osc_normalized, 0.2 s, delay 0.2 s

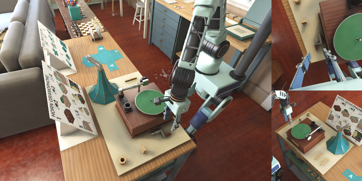R 425 202 144, -1 0 -100, -3 -100 0, 54. Base. Camera 767 506 794, -32 -62 -72, -90 44 1

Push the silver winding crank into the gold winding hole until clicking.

[-0.005, 0.003, -0.094, 0.000, 0.000, 0.000, 0.22, 0.000, 0.000, 0.000]
